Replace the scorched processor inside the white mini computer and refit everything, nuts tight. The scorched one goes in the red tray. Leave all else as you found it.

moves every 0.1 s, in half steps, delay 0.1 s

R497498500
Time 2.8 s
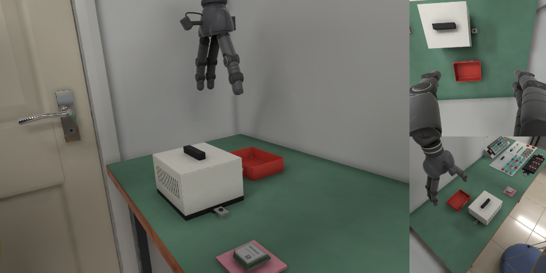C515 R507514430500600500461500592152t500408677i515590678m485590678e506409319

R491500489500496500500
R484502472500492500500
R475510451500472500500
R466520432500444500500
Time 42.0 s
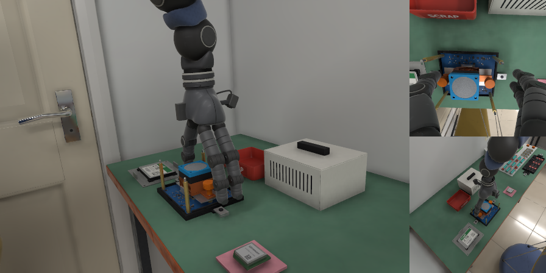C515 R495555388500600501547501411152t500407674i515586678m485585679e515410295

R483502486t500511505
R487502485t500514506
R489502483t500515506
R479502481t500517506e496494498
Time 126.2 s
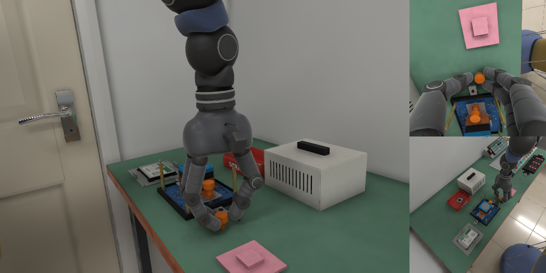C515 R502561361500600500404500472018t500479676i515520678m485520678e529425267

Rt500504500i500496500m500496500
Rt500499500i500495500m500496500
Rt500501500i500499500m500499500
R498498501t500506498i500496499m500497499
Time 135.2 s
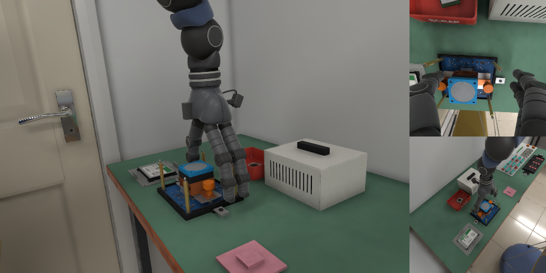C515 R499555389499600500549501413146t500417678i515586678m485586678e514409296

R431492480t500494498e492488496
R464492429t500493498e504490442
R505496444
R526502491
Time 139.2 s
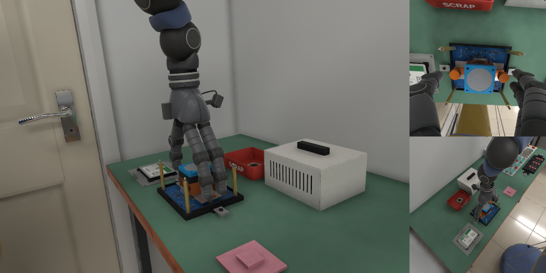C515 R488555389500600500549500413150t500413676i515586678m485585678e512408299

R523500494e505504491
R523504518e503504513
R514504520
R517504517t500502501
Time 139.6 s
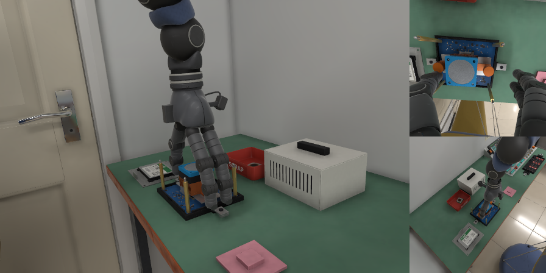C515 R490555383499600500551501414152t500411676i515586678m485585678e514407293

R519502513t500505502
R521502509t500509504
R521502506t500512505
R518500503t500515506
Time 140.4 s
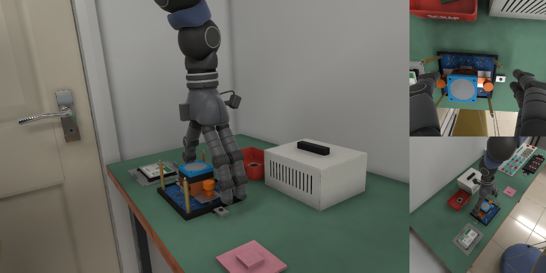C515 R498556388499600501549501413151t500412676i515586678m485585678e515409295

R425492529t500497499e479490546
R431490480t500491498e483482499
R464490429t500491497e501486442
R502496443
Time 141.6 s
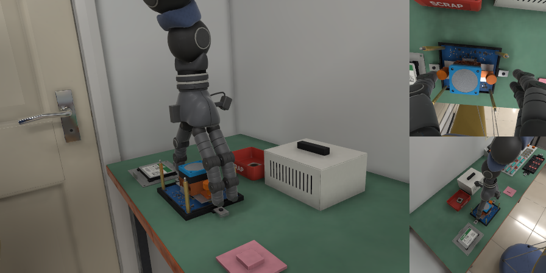C515 R493556387499600501551501414152t500404673i515586678m485585678e515409295

R517500499t500516506
R525500505t500518506
R520500515t500519506
R473498527t500514504e488496539
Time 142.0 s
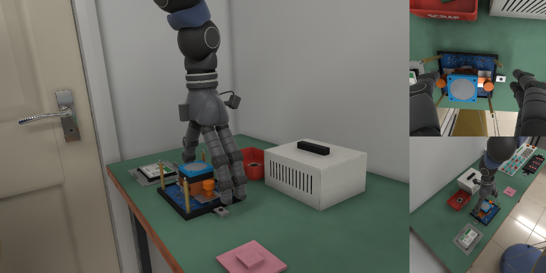C515 R498556388499600501549501413152t500411676i515586678m485585678e516410295

R425494529t500498500e477488548
R428490482t500491498
R462490433t500491497
R505496446
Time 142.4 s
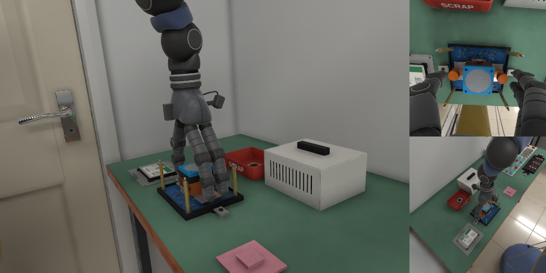C515 R488555390500600500549499413145t500418679i515586678m485585678e512408300

R529502491
R526504515
R514502517
R517502514
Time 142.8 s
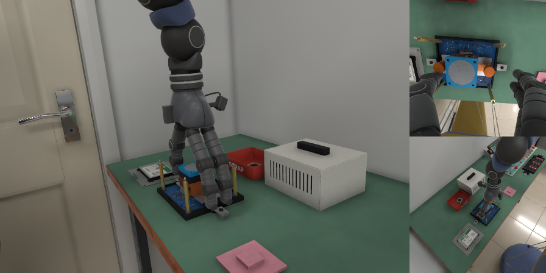C515 R490555384499600500551501414152t500411676i515586678m485585678e514408294

R520502512t500505502
R521502509t500508503
R521502506t500511504e500502506
R520500502t500514505
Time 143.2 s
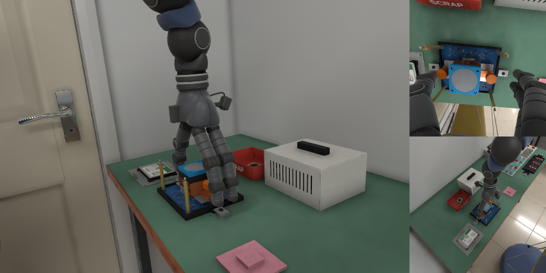C515 R493556386499600500552501414152t500404673i515586678m485585678e515409295

R520500502t500517506
R525500508t500519507
R521500519t500519507
R475496529t500514505
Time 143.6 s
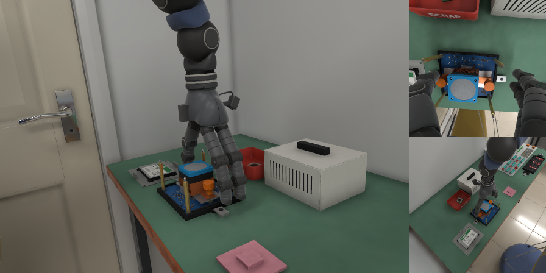C515 R497556388499600501550501413152t500411676i515586678m485585678e515410295

R429492533t500498500
R441494523t500492497
R475498508t500491497
hold
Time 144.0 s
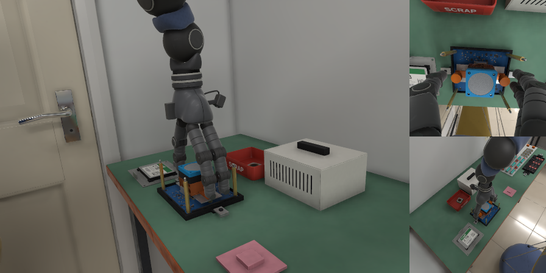C515 R489555394500600500549500413145t500418679i515586678m485585678e513409303

hold
hold
hold
R495496504
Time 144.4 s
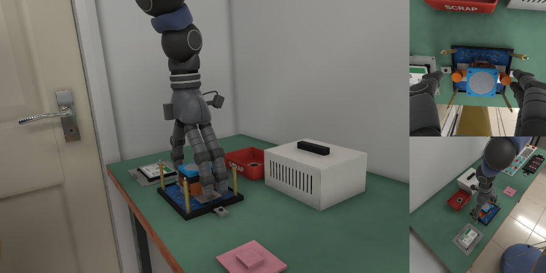C515 R489556393500600500549500413150t500413677i515586678m485585678e513409303

hold
R497498503
hold
hold
R488494458e502490465
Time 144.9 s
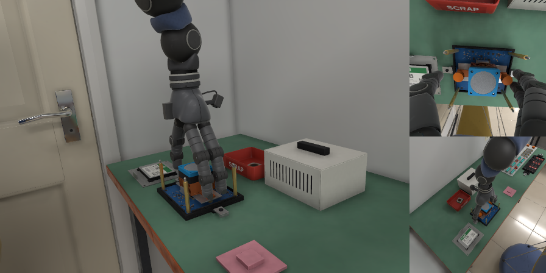C515 R488555394500600500549500413150t500413677i515586678m485585678e513409303

R483492420e502484433
R502494446
R525502492
R524506514
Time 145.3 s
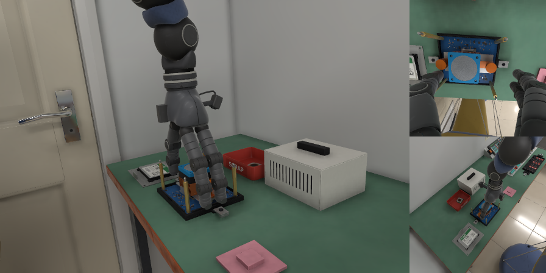C515 R488554383500600501549501413150t500413677i515586678m485585678e513407294

R514504517
R516500516
R519500513t500503501
R522500510t500505501
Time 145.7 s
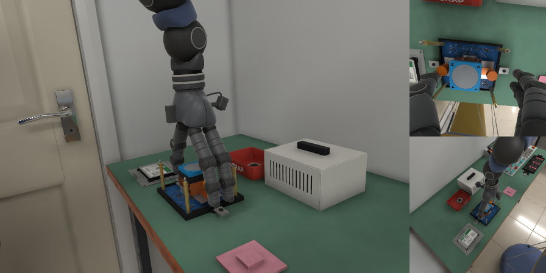C515 R491555386499600500552501415152t500408675i515586678m485585678e514409295

R519502507t500508503
R518500503t500511504
R517500501t500513505
R522500508t500515505
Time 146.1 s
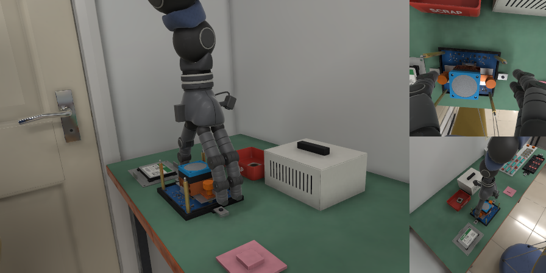C515 R495556388499600501550501413152t500405674i515586678m485585678e515410295

R521500519t500516505
R475496529t500512504e490496537
R427494535t500499500e480490551
R440494524t500494498
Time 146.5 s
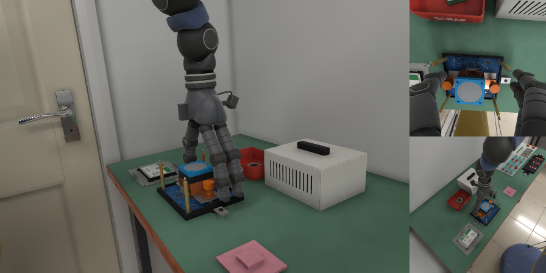C515 R494556392499600500549500413142t500421679i515586678m485585678e515410299

Rt500493498
R499498498
R500498500
hold
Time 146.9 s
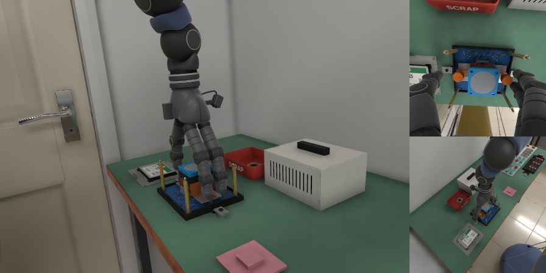C515 R488555394500600500549500413149t500414677i515586678m485585678e513409303

hold
R496476501
R497452500
R499438498500510500500
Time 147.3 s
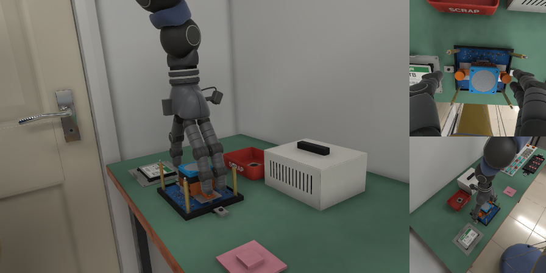C515 R488552394500600500549500413150t500413677i515586678m485585678e512408303

R499440498500526500500e484476472
R499456498500554500500e495490478
R500472497500582500500e511508483
R503484497498592501500e518516487
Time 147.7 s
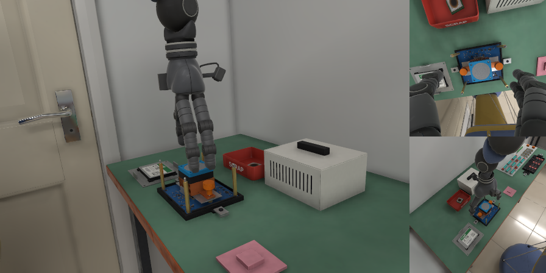C515 R488541393500600501520501402150t500413677i515586678m485585678e509403296

R502486496498596501500e517516489
R500486497499594498500
R500484497499594498500
R500484497500596500500e518516487
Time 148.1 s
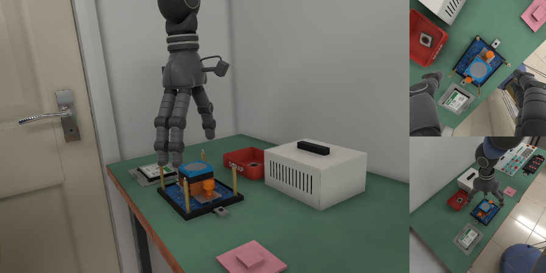C515 R489538393500600500449500414150t500413677i515586678m485585678e512406293

R499486496500596500500e515514487
R500488494500594500500e517516489
R500492494500596500500e519520489
R500500494498596501500e520524493
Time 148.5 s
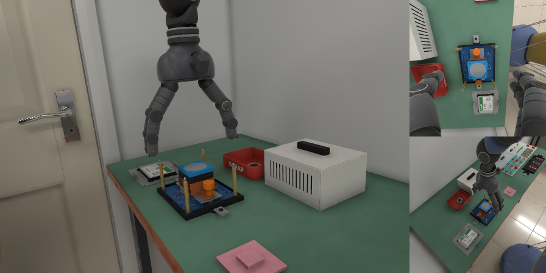C515 R490535391500600501404500472150t500413677i515586678m485585678e516409290

R500510497498594501500
R500512500499594498500
R497512500499594498500e521526503
R497514500500592500500e520524502
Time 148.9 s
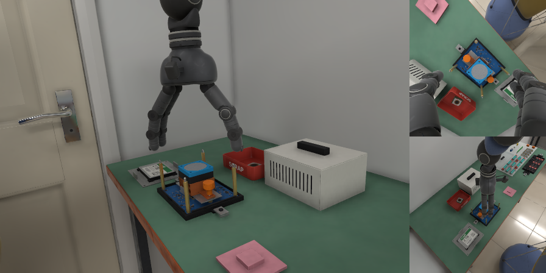C515 R491537390500600500410500544150t500413677i515586678m485585678e521415290

R497518500500588500500e521528503
R497536500500564500500e523536509
R498554501500534500500e526542515
R498558501500516500500e524540516
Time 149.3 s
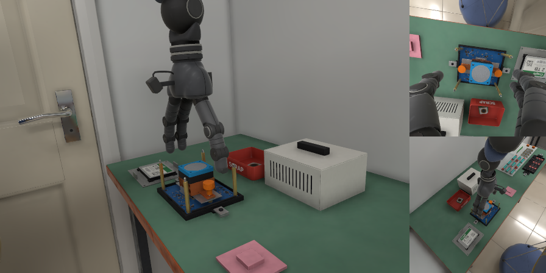C515 R491544390500600500447500585150t500413677i515586678m485585678e525421292

R496556501
R496536501
R497514500
R497502500
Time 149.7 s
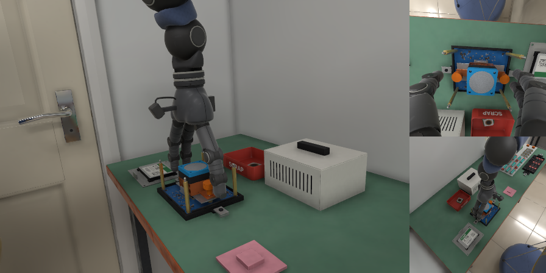C515 R491555390500600500451500587150t500413677i515586678m485585678e529428296

hold
hold
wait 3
R500498500
hold
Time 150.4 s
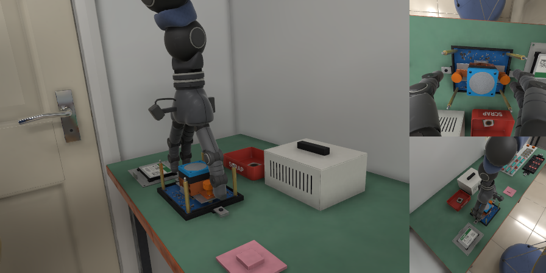C515 R491555390500600500451500587150t500413677i515586678m485585678e529429296

R497498500
hold
hold
R506494547
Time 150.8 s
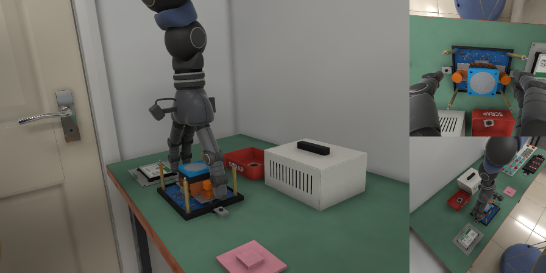C515 R491555390500600500451500587150t500413677i515586678m485585678e529429295

R511490585e486502567
R493496558
R474500506
R476500481
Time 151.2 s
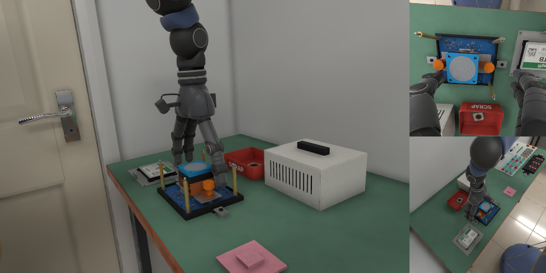C515 R491554401500600499451500587150t500413677i515586678m485585678e527428305

R485500479
R480500483t500501500
R478500490
R476500494t500506502
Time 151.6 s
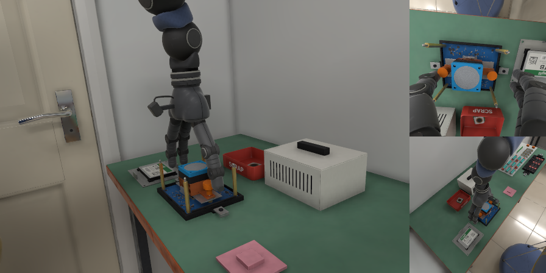C515 R488555397500600500449500586152t500407675i515586678m485585678e527428303

R476500496t500509503
R478500502t500511504
R478502505t500512504
R470502499t500514505
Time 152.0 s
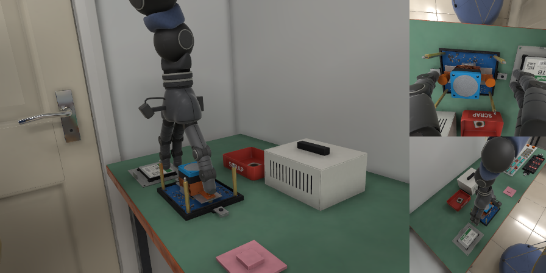C515 R484555396500600500451500587152t500406674i515586678m485585678e527428303

R474500488t500515505e500498494
R522498474e509498461
R568494472t500498500
R560492522t500494498
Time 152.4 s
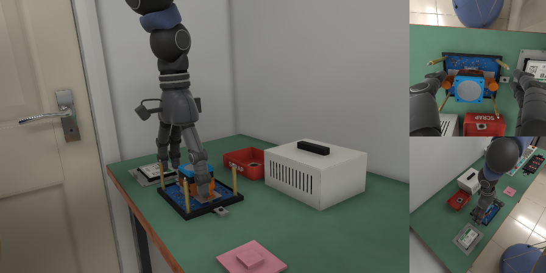C515 R486555392500600500451500587143t500420679i515586678m485585678e527428301

R529492575t500493498
R492498559
R471502512e494498518
R473500483
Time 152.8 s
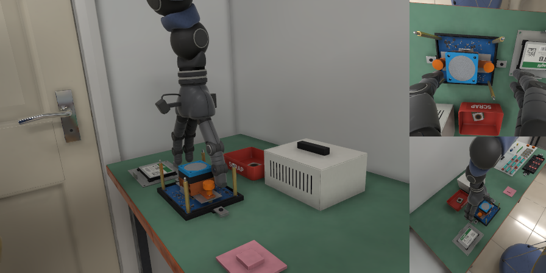C515 R491555402499600499451500587150t500413677i515586678m485585678e528430305

R482500481
R479502484
R475500489t500503501
R474500493t500507503
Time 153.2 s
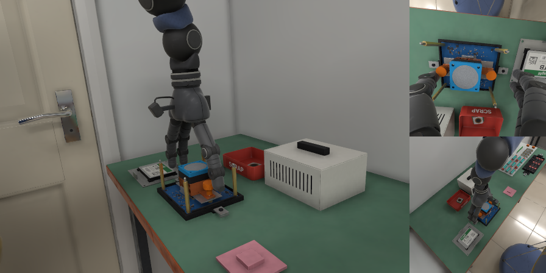C515 R488555398500600500449500586152t500406674i515586678m485585678e527428304

R475500498t500510504
R476500502t500513505
R477500504t500516505
R472500498t500517506
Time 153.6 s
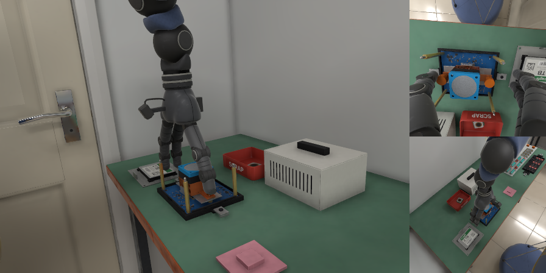C515 R484555396500600500451500587152t500404673i515586678m485585678e527429304

R474500488t500518506
R522496474e509500458
R571494472t500498499e514500439
R562492521t500492498
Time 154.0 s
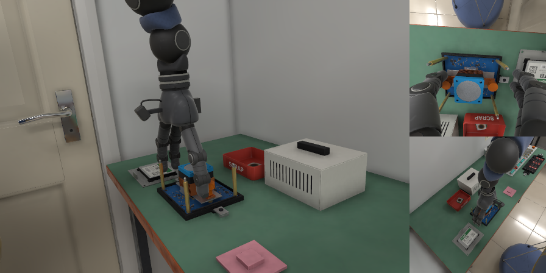C515 R486555392500600500451500587141t500422679i515586678m485585678e528428301

R530492574t500492498
R490498560
R469502513t500498499
R473500483
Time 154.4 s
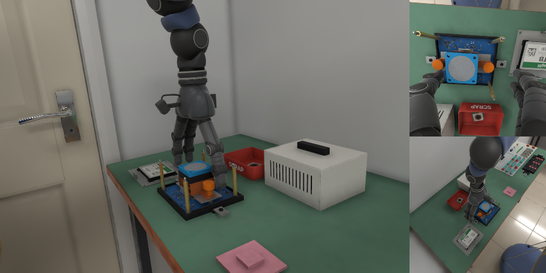C515 R490555402499600499451500587149t500414677i515586678m485585678e528429305

R482500481
R477502482
R474500488
R474500493t500507503e498500501
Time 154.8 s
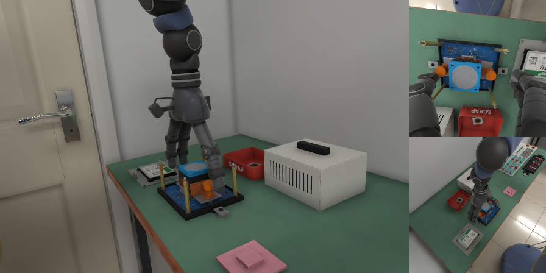C515 R488555398500600500448500586152t500406674i515586678m485585678e528429304

R475500498t500510504
R477498501t500513505
R478500502t500516506
R472500498t500517506
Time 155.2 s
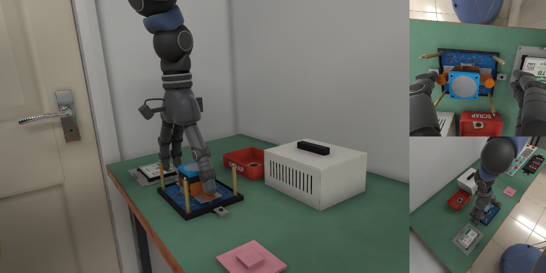C515 R484555396500600500450500587152t500404673i515586678m485585678e527428304

R474498488t500518506
R522496474
R569494463t500498499e519504432
R553496474t500492498
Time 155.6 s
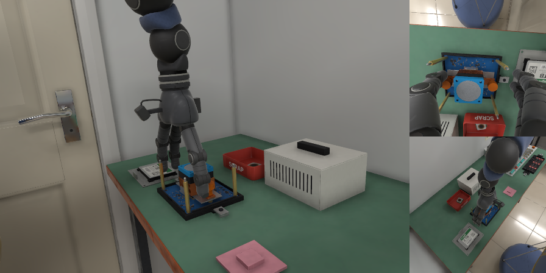C515 R486555392500600500451500587141t500422679i515586678m485585678e528429301

R518498493
Rt500495499
Rt500498499
hold
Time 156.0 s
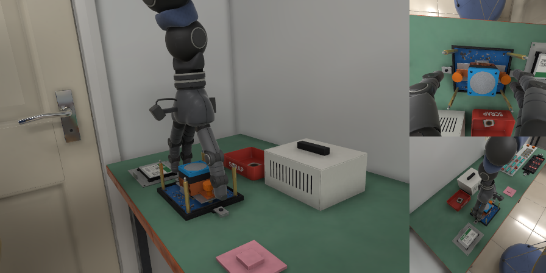C515 R491555390500600500451500587150t500413677i515586678m485585678e530429295

R499498498
R499498498
R499498498
hold
